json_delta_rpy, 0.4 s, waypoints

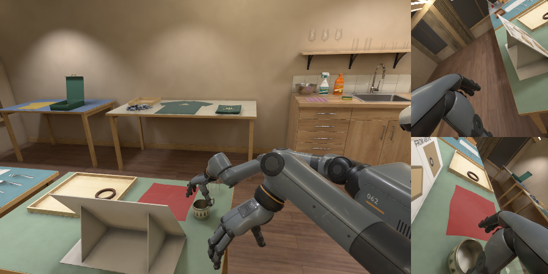R 574 -460 93, -1 0 -100, 61 -79 -1, 96, tips 17 -13 122, 29 106 123, 6 107 125, -18 107 121. L 561 -13 264, 0 0 -100, -100 0 0, 96, tips 17 13 122, 29 -106 123, 6 -107 125, -18 -107 121. Base. Camera 712 384 704, -19 -91 -36, -98 22 -3

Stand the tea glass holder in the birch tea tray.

{"right": {"position": {"x": -7.1, "y": 1.9, "z": -44.4}, "rotation": {"roll": 0.0, "pitch": -0.1, "yaw": 0.0}, "thumb": {"thumb_x": 0.0, "thumb_y": 0.1, "thumb_z": 0.0}, "index": {"index_x": 0.0, "index_y": -0.1, "index_z": 0.0}, "middle": {"middle_x": 0.0, "middle_y": -0.1, "middle_z": 0.0}, "ring": {"ring_x": 0.0, "ring_y": -0.1, "ring_z": 0.0}}, "left": {"position": {"x": -0.5, "y": 0.1, "z": 0.3}}}
